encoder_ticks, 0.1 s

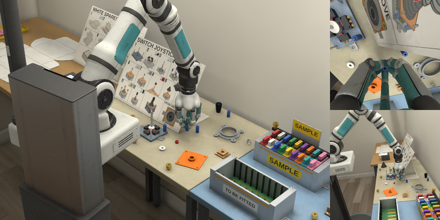R joints 5 40 112 0 28 78, 541 -45 868, 0 0 -100, 11 -99 0, 9, tips 0 -11 147, 10 -4 146, 7 10 147, -8 11 146, -12 -4 147. Torso joints 746. Base. Camera -980 -1042 2034, 69 50 -52, 59 -81 0
2110,2501,3323,2051,2366,2936,9,0,-11,147,10,-4,146,7,10,147,-8,11,146,-12,-4,147,746,0,0,2048

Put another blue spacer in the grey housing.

2075,2420,3401,2050,2369,3022,0,0,0,141,-2,1,138,-2,-3,138,0,0,139,2,0,138,746,0,0,2048
